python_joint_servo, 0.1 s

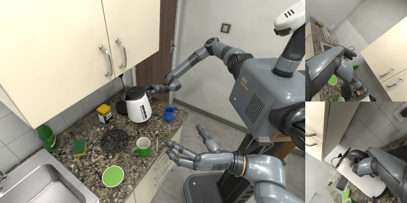R joints 1 88 -38 101 -114 -34 -79, 532 -299 235, 50 86 -3, 86 -50 -2, 0, tips 37 64 101, 25 41 65, 6 40 65, -13 38 59. L joints -24 47 28 142 -107 29 -99, 448 190 467, 49 -87 -2, -87 -49 1, 96, tips 17 13 122, 29 -106 124, 6 -107 125, -18 -107 121. Torso joints 841. Camera 571 486 872, -6 -75 -66, -100 8 0
right.servo_j([0.014, 1.529, -0.664, 1.756, -1.993, -0.602, -1.387])
right.gripper.move(0.000)
right.move_thumb(0.037, 0.064, 0.101)
right.move_index(0.025, 0.041, 0.065)
right.move_middle(0.006, 0.040, 0.065)
right.move_ring(-0.013, 0.038, 0.059)
left.servo_j([-0.426, 0.823, 0.496, 2.478, -1.860, 0.513, -1.722])
left.gripper.move(0.096)
left.move_thumb(0.017, 0.013, 0.122)
left.move_index(0.029, -0.106, 0.124)
left.move_middle(0.006, -0.107, 0.125)
left.move_ring(-0.018, -0.107, 0.121)
torso.move(0.841)

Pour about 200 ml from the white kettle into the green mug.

right.servo_j([0.019, 1.617, -0.659, 1.868, -1.994, -0.517, -1.407])
right.move_thumb(0.036, 0.071, 0.095)
right.move_index(0.026, 0.047, 0.056)
right.move_middle(0.006, 0.045, 0.062)
right.move_ring(-0.013, 0.041, 0.058)
left.servo_j([-0.435, 0.821, 0.501, 2.481, -1.850, 0.509, -1.732])
